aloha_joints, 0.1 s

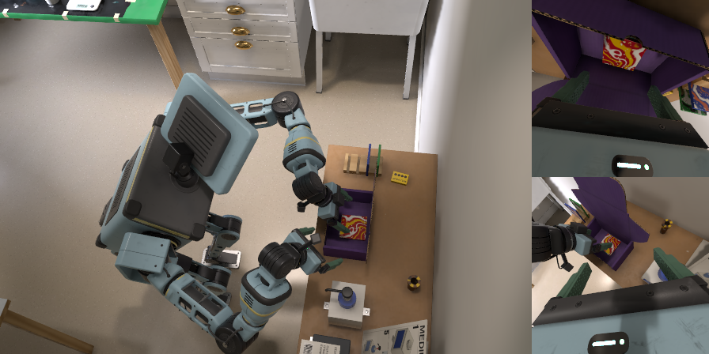R joints 117 31 -33 98 -102 99 9, 596 -151 274, 48 52 -71, 74 -67 0, 110. L joints 135 16 -88 90 -115 85 -102, 640 30 106, 57 0 -82, -5 100 -3, 104. Torso joints 261. Base. Camera 703 -642 1615, -20 45 -87, 97 19 -13
[2.354, 0.285, -1.539, 1.579, -2.001, 1.483, -1.780, 0.94, 2.044, 0.541, -0.578, 1.709, -1.786, 1.722, 0.149, 1.00, 0.261, 0.000, 0.000, 0.000]

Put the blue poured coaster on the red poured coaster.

[2.369, 0.369, -1.473, 1.692, -2.003, 1.542, -1.506, 0.94, 2.045, 0.541, -0.579, 1.708, -1.787, 1.723, 0.148, 1.00, 0.261, 0.000, 0.000, 0.000]
